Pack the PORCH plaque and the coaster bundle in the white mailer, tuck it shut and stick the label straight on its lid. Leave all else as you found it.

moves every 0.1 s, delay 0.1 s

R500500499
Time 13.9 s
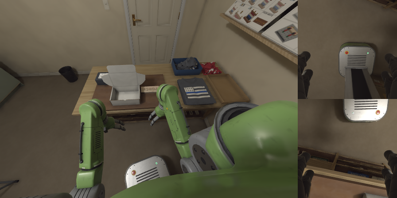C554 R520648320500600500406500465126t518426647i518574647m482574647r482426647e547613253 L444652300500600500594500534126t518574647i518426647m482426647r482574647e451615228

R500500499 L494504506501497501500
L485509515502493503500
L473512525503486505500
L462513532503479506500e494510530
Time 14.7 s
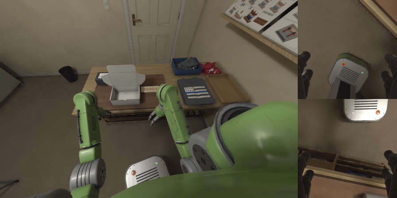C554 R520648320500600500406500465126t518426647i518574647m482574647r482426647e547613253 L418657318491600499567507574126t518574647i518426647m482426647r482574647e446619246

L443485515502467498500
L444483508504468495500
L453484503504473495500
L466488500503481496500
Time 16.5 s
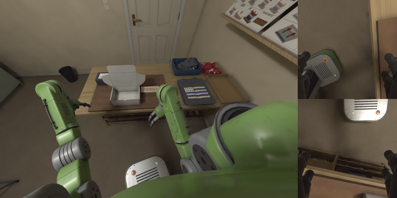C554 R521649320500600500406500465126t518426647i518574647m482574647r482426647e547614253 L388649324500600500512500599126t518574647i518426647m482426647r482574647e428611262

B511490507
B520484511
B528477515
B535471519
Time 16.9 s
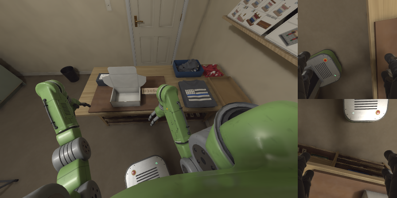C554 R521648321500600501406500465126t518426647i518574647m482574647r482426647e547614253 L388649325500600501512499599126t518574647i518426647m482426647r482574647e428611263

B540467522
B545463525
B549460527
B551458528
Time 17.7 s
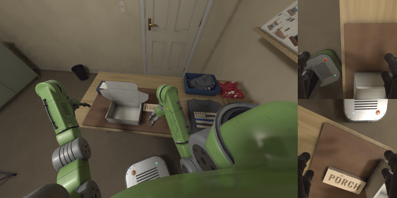C554 R520649320500600500406500465126t518426647i518574647m482574647r482426647e545614249 L388649324500600500512500599126t518574647i518426647m482426647r482574647e426611260

B546462526
B541466523
B535471520
B529476516
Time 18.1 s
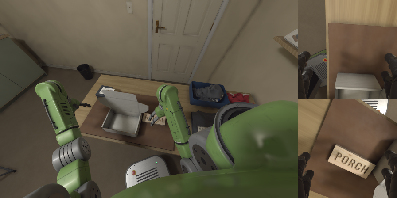C554 R520649319500600500406500465126t518426647i518574647m482574647r482426647e546614249 L388649323500600500512500599126t518574647i518426647m482426647r482574647e427611259

B521482512
B513488508
B506495503
hold
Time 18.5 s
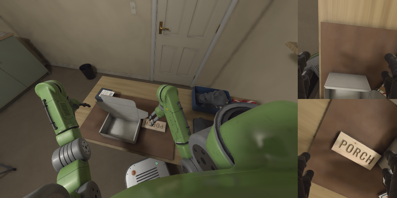C554 R520649319500600500406500465126t518426647i518574647m482574647r482426647e546614250 L388649323500600500512500599126t518574647i518426647m482426647r482574647e427611260

hold
hold
hold
hold
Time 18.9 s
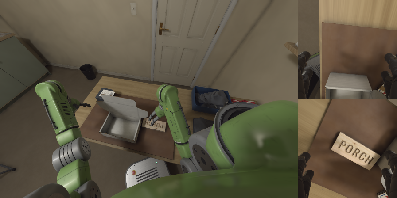C554 R521648320500600500406500465126t518426647i518574647m482574647r482426647e547614253 L388649324500600500512500599126t518574647i518426647m482426647r482574647e428611263

hold
hold
hold
hold
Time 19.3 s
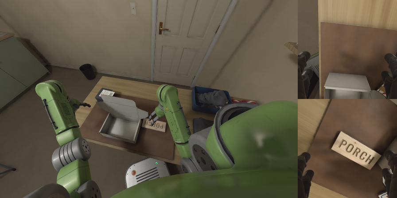C554 R520649320500600500406500465126t518426647i518574647m482574647r482426647e547614252 L388649324500600500512500599126t518574647i518426647m482426647r482574647e428611262

R503511506501493496500t500502500i500498500m500498500r500502500
R506523514501484492500t500508500i500492500m500492500r500508500
R506530525499474490500t500512500i500488500m500488500r500512500e492516521 Le500499501
R504530530497467491500t500507501i500495501m500495501r500505501
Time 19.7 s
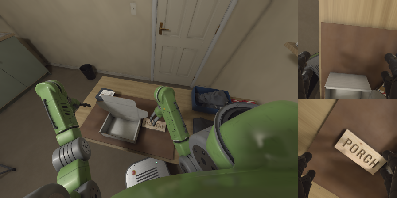C554 R522655324507600501413507451120t518432647i518568647m482568647r482432647e546616255 L388649324500600500512500599126t518574647i518426647m482426647r482574647e428611262

R496518519496463497500t500515503i500477504m500477504r500523504
R488508502496461504500t500498499i500498499m500498499r500502499
R487515486497464508500t500498498i500501498m500501498r500499498
R490528476498469509500t500496498i500508497m500508497r500492497
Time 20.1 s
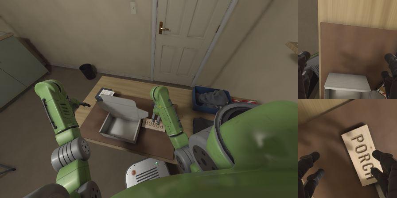C554 R519662329509600500452504412099t518440648i518555649m482555649r482445649e543618261 L388648323500600500512500599126t518574647i518426647m482426647r482574647e428610261

R495528478499478507500t500513501i500482500m500482500r500518500
R498519484500487504500t500501500i500501500m500501500r500499500
R500509492501494502500i500504499m500504499r500496499
R500503497
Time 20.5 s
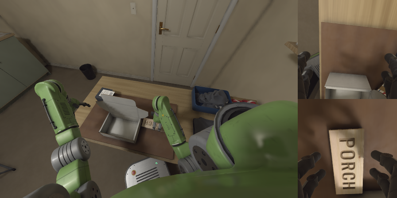C554 R517672322501600500479500402094t518443647i518553648m482553648r482447648e547624253 L388648324500600500512500599126t518574647i518426647m482426647r482574647e428610262

hold
hold
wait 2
R502500499
hold
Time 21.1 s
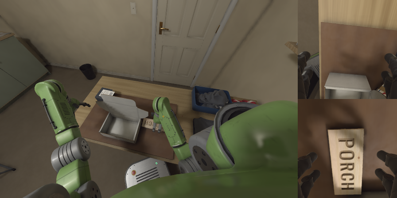C554 R517673322500600500480500402106t518439647i518561646m482561646r482439646e548624252 L388648324500600500512500599126t518574647i518426647m482426647r482574647e428610262

hold
hold
R500509500t500507500i500494500m500494500r500506500
R500518500t500512500i500488500m500488500r500512500
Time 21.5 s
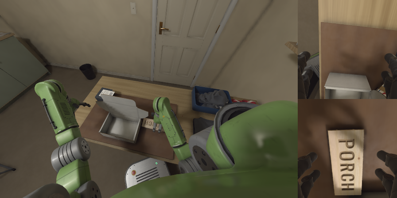C554 R517673322500600500479500402105t518439647i518560646m482560646r482440646e548624252 L388648324500600500512500599126t518574647i518426647m482426647r482574647e428610262

R501521500t500512500i500487500m500487500r500513500
R501520500i500488500m500488500r500512500
R500515500t500504500i500489500m500489500r500511500
R500510499t500503500i500495500m500495500r500505500
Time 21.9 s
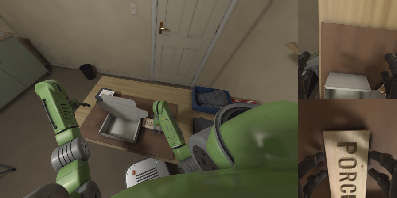C554 R517682322500600500479500402078t518452647i518546646m482546646r482454646e548628251 L388648324500600500512500599126t518574647i518426647m482426647r482574647e428610262

Rt500506500i500500501m500499500r500500501
R501501499500499500500t500503500i500499500m500499500r500501500
Rt500510499i500477497m500478497r500523497
Rt500525496i500456488m500457489r500544488
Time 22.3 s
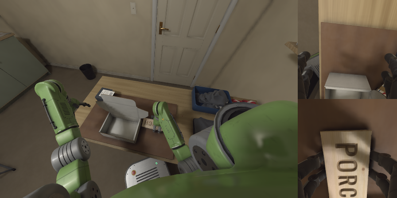C554 R517684322500600500480500402074t518455647i518545647m482545646r482454647e548629251 L388648324500600500512500599126t518574647i518426647m482426647r482574647e428610262

Rt500537491i500444478m500444478r500557478
Ri500447479m500447479
R501498500t500534492i500451482m500450482r500554481
R503488501501500498500t500532493i500453483m500453483r500551483
R508476503501500495500t500530494i500454485m500454485r500549485
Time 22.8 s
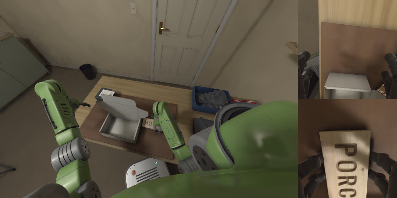C554 R517683322501600500480500402069t518456646i518541646m482541646r482456646e548629251 L388648324500600500512500599126t518574647i518426647m482426647r482574647e428610262

R519469507504499486500t500529494i500456485m500456485r500547485
R529468511507497477500t500528494i500457486m500456486r500547486
R532469511510496472500t500528495m500457487r500546487
R530471508511494470500i500458487
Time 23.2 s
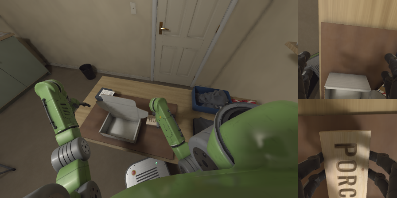C554 R527671326524597509484513402069t518456646i518541647m482541646r482456646e547623253 L388648324500600500512500599126t518574647i518426647m482426647r482574647e428610262

R524473505512491470500r500546486
R517475501513489470500
R508480496513485472500
R499484490513482474500
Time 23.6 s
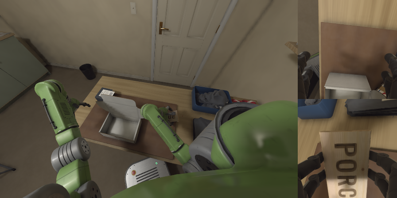C554 R537659328559574531508533406069t518456646i518541647m482541646r482456646e551619252 L388648324500600500512500599126t518574647i518426647m482426647r482574647e428610262

R489488483514479479500
R479491477516477485500
R468492472518477496500
R459492471518479508500
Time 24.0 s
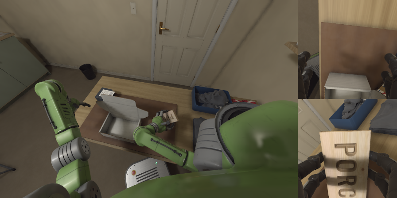C554 R530653322560546565547546425069t518456646i518541647m482541646r482456646e562618251 L388648324500600500512500599126t518574647i518426647m482426647r482574647e428610262

R451491476514487520500
R445489482509496529500
R441486487503504534500
R439483492498509536500
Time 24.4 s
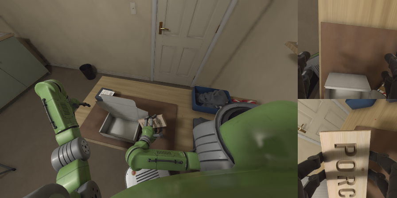C554 R508649312534546582537573443069t518456646i518541647m482541646r482456646e565622259 L388648324500600500512500599126t518574647i518426647m482426647r482574647e427610262

R439482497492513535500
R442484502487514532500
R447492505480512527500
R455502506475509521500
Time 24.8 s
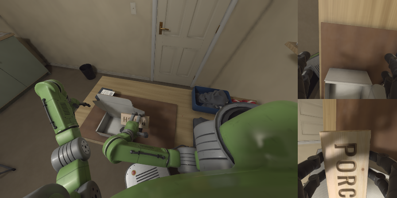C554 R485644311522567571494573432069t518456646i518541647m482541646r482456646e544625260 L388648324500600500512500599126t518574647i518426647m482426647r482574647e428610262

R462511505471504516500e465490515
R468519504469499512500e475487517
R473524503469496509500
R477526503470495508500
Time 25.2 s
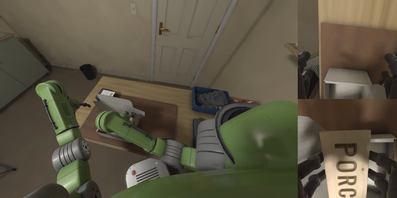C554 R466652312508595531475532409069t518456646i518541647m482541646r482456646e529623265 L388650324500600500512500599126t518574647i518426647m482426647r482574647e428611262

R483521505476496507500
R489515505484497505500
R495507503492498503500
hold
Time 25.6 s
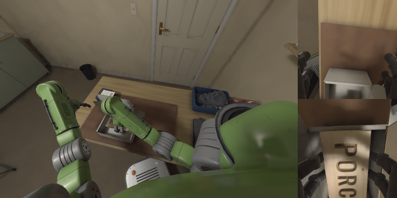C554 R459661312501600501479501402069t518456646i518541647m482541646r482456646e521623273 L388650324500600500512500599126t518574647i518426647m482426647r482574647e428611262

hold
hold
R489507500500501500500
R479517500500502500500e485504505
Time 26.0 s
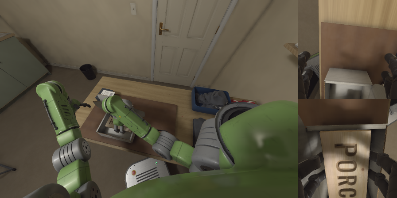C554 R458661313500600500479500402069t518456646i518541647m482541646r482456646e520624274 L388650324500600500512500599126t518574647i518426647m482426647r482574647e428611262

R484529500
R495539499
R501540499
R502534499
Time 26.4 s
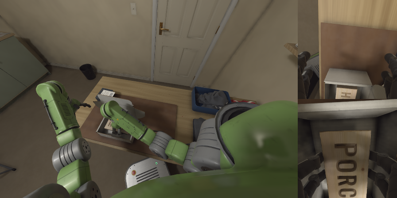C554 R453675313501600500477500403069t518456646i518541647m482541646r482456646e518628275 L388650324500600500512500599126t518574647i518426647m482426647r482574647e429611262

R502525499
R501516499
R500507499
hold
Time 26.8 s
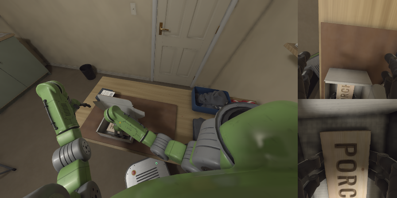C554 R452685313500600500477500403069t518456646i518541647m482541646r482456646e518633274 L388650324500600500512500599126t518574647i518426647m482426647r482574647e428611262

R502501499
hold
Rt500521497i500467492m500467492r500535492
Rt500507500i500488499m500488499r500513499
Rt500499500i500501500m500501500r500499500
Rt500499500i500501500m500501500r500499500
Rt500499500i500501500m500501500r500499500
Rt500498500i500502500m500501500r500499500
Rt500495500i500507500m500507500r500495500
Rt500494500i500509500m500509500r500494500
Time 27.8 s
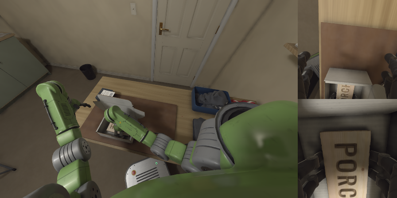C554 R452685313500600500477500403075t518453647i518544646m482544646r482453646e519633274 L388650324500600500512500599126t518574647i518426647m482426647r482574647e428611262

Rt500497500i500510500m500510500
Ri500508500m500507500r500499500
Rt500501500i500506500
R502499499m500499500
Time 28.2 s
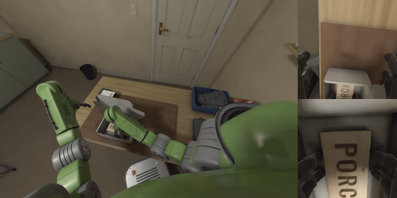C554 R452685313500600500477500403088t518448647i518552646m482553646r482448646e519633274 L388650324500600500512500599126t518574647i518426647m482426647r482574647e428611262

R501495499i500502500m500498500
R501474499i500498500m500497500
R500451498i500496500
R500442497
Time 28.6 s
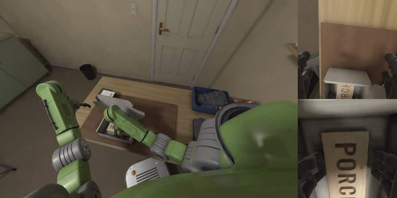C554 R452683312500600500477500403090t518449647i518555647m482553646r482449646e518632274 L388650324500600500512500599126t518574647i518426647m482426647r482574647e428611262

R500447497
R501467498
R501487499i500499500
hold
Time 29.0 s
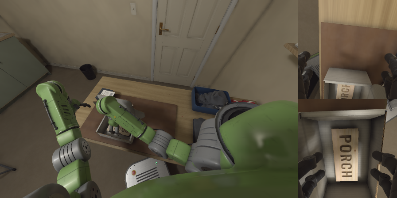C554 R452661312499600500477500403087t518449647i518552646m482552646r482449646e516623276 L388650324500600500512500599126t518574647i518426647m482426647r482574647e428611262

hold
R515496493507498498500
R531492486514497496500
R545489481519497494500
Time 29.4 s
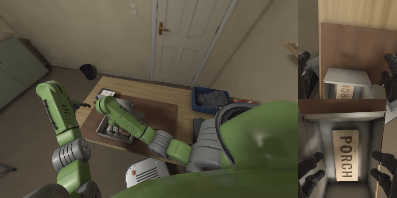C554 R454659311501600504478504402086t518449647i518551646m482552646r482449646e518622273 L388650323500600500512500599126t518574647i518426647m482426647r482574647e429611261

R554489481521497491500
R558498483522499488500
R558509487522503486500
R556519495520507486500
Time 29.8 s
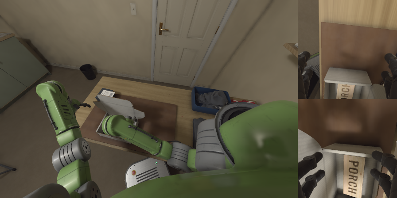C554 R476656305511594533484535408086t518449647i518551646m482552646r482449646e538623262 L388650324500600500512500599126t518574647i518426647m482426647r482574647e428611262

R555524503517510488500
R553519516512512490500
R551509528505514492500
R547497537498515494500
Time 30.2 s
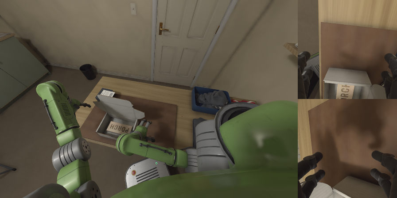C554 R499664307531579552481559422086t518449647i518551646m482552646r482449646e554626257 L388650324500600500512500599126t518574647i518426647m482426647r482574647e428611262

R541488542493515497500
R535483548490512501500
R530482552489509505500
R523482555489506508500
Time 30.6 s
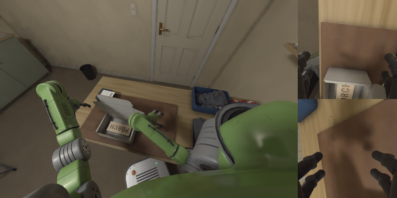C554 R517660325544582537467553422086t518449647i518551646m482552646r482449646e549625256 L388650324500600500512500599126t518574647i518426647m482426647r482574647e428611262

R518483559489504511500
R514484561490502514500
R512486561490500516500
R512486560489499519500
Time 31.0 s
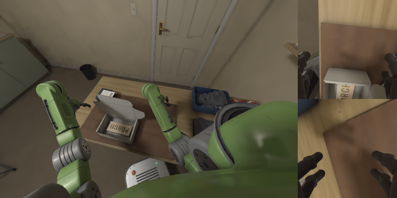C554 R525654349533593519455533417086t518449647i518551646m482552646r482449646e538621273 L388650324500600500512500599126t518574647i518426647m482426647r482574647e428611262

R512486556489498521500
R511487543492498518500
R509490528495499513500
R505494512498499508500
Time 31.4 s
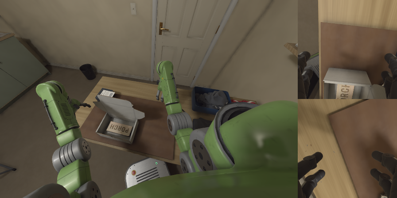C554 R528650371507600502451505413086t518449647i518551646m482552646r482449646e537611297 L388650323500600500512500599126t518574647i518426647m482426647r482574647e428611261

hold
R500498499
hold
hold
